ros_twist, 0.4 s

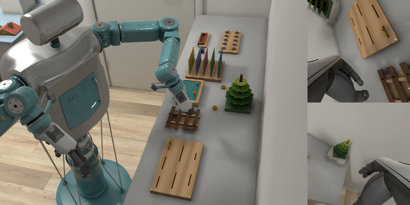R 496 -334 391, 0 0 -100, 100 0 0, 96, tips 15 -12 123, 21 106 124, 4 106 125. L 514 267 131, 2 58 -81, -80 50 34, 6, tips 16 -31 124, 16 -60 125, 6 -44 73. Base. Camera 1097 -653 1133, -49 57 -66, 80 59 -8

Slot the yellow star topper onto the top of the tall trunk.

right_twist: {linear: {x: 0.000, y: 0.000, z: 0.000}, angular: {x: 0.00, y: 0.00, z: 0.00}}
right_gripper: {position: 0.096}
right_thumb: {thumb_x: 0.000, thumb_y: 0.000, thumb_z: 0.000}
right_index: {index_x: 0.000, index_y: 0.000, index_z: 0.000}
right_middle: {middle_x: 0.000, middle_y: 0.000, middle_z: 0.000}
left_twist: {linear: {x: -0.029, y: -0.154, z: -0.034}, angular: {x: -0.68, y: -0.34, z: 1.16}}
left_gripper: {position: 0.009}
left_thumb: {thumb_x: 0.000, thumb_y: 0.000, thumb_z: 0.000}
left_index: {index_x: 0.000, index_y: 0.000, index_z: 0.000}
left_middle: {middle_x: 0.000, middle_y: 0.000, middle_z: 0.000}
cmd_vel: {linear: {x: 0.000, y: 0.000}, angular: {z: 0.000}}
